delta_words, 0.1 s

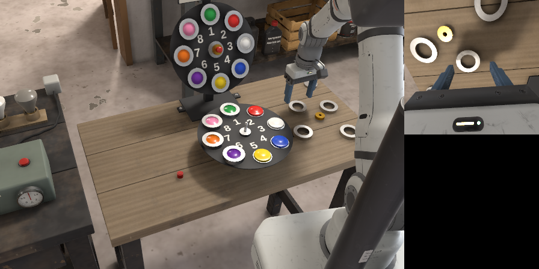R 329 791 1036, -1 100 0, -92 -1 -39, 74. Camera 847, 2 68 73, 100 -2 0

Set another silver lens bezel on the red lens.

R right 7 down 19 away 3 tipaway 0
